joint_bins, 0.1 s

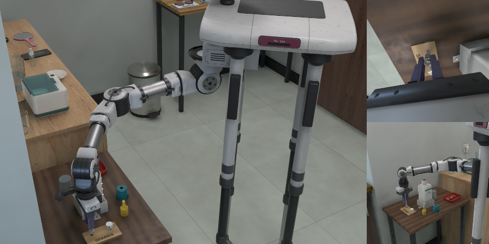R joints -29 86 -94 67 -93 85 -124, 536 565 73, 1 0 -100, 65 -76 1, 15. Torso joints 602. Base. Camera 26 1685 1204, 15 -84 -53, -98 -18 1

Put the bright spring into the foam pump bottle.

130 135 132 131 133 134 129 28 128 128 128 128
